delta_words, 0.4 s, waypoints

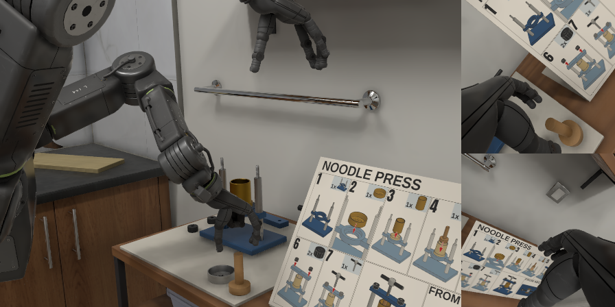R 82 54 841, 0 100 0, 95 0 30, 81, tips 13 -10 103, 18 89 104, 3 90 105, -11 90 102, -24 88 86. L -5 404 1001, 0 100 0, -91 0 -41, 59, tips 13 -3 105, 20 -75 105, 6 -75 105, -8 -34 56, -18 -33 50. Base. Camera 515, -1 22 98, 100 4 0

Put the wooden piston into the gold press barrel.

R right 0 L right 1 up 1 away 2 tipaway 0 open 1i500500500m500500500r500500500l499500500 B500500500
